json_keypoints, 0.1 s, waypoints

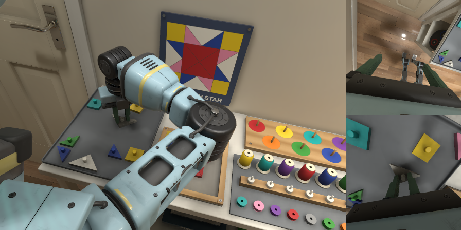R 539 -176 28, 0 1 -100, 49 -87 -1, 23. L 421 223 241, 0 0 -100, 0 -100 0, 110. Camera 29 -382 579, 71 6 -70, 14 -99 6
{"right": {"points": [539.4, -176.9, 147.9, 528.5, -157.1, 28.2, 549.3, -194.2, 27.7]}, "left": {"points": [421.4, 222.7, 361.1, 421.5, 157.7, 241.1, 421.2, 287.7, 241.1]}}

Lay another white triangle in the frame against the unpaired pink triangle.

{"right": {"points": [539.5, -176.9, 148.5, 534.1, -166.7, 28.6, 543.8, -184.2, 28.4]}, "left": {"points": [421.4, 222.5, 360.9, 421.4, 157.5, 240.9, 421.2, 287.5, 240.9]}}
